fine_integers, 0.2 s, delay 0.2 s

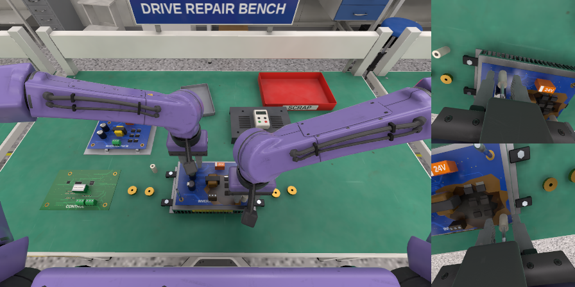R 294 -76 81, 0 0 -100, 0 -100 0, 32. L 394 67 81, 0 0 -100, 0 -100 0, 31. Base. Head 0 56. Camera 122 0 573, 57 0 -82, 0 -100 0
29355,-7598,8076,-31401,78,47,3191,39408,6745,8108,31393,-63,1,3084,0,0,0,3,9695

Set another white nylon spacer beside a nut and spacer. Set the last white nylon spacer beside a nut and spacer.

29366,-7594,8306,-31417,65,63,891,39425,6743,8314,31393,-64,-4,888,1,0,-2,-8,9689
